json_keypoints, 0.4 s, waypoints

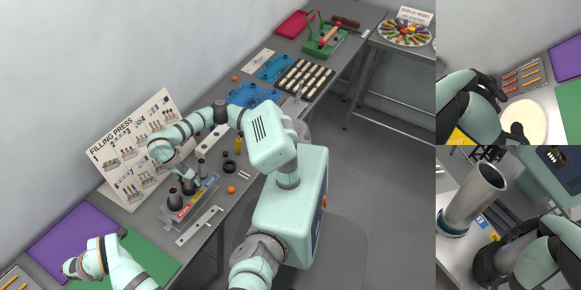R 411 -39 117, -2 0 -100, -99 11 2, 48, tips 7 8 104, 22 67 105, 8 69 105. L 452 437 335, 0 0 -100, -97 -26 0, 21, tips 14 -16 90, 14 -62 92, 5 -37 63. Base. Camera 34 626 1181, 25 -62 -75, -93 -37 0
{"right": {"points": [413.7, -39.1, 236.6, 445.0, -42.8, 116.0, 377.6, -35.2, 117.3], "thumb": [7.0, 7.9, 104.0], "index": [22.2, 67.1, 105.3], "middle": [7.7, 69.4, 105.4]}, "left": {"points": [451.4, 437.0, 455.3, 432.0, 431.8, 335.2, 471.4, 442.4, 335.3], "thumb": [13.9, -16.1, 90.3], "index": [13.8, -62.3, 91.8], "middle": [4.8, -36.8, 62.6]}, "base": [0.0, 0.0, 0.000]}

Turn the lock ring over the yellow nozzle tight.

{"right": {"points": [415.1, -34.5, 232.6, 437.4, -39.7, 111.9, 386.0, -29.4, 113.4], "thumb": [15.7, 28.3, 101.9], "index": [19.7, 60.2, 104.3], "middle": [5.3, 59.1, 103.4]}, "left": {"points": [451.6, 439.4, 454.2, 432.6, 434.0, 334.1, 471.7, 444.7, 334.2], "thumb": [13.8, -16.3, 91.1], "middle": [4.9, -36.8, 62.7]}, "base": [0.4, -0.2, 0.000]}
